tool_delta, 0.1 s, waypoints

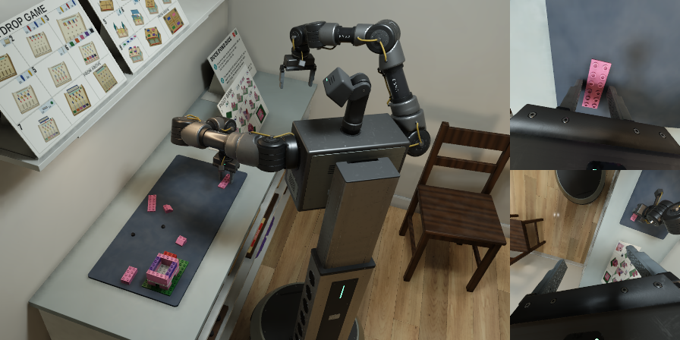R 225 968 1648, 0 100 0, -97 0 -22, 110. L -41 1439 1586, 0 100 0, -91 0 42, 46. Base. Camera 2266, 4 66 75, 100 -6 0

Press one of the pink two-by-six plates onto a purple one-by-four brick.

R500500500 L499500505500500500500 B500500500
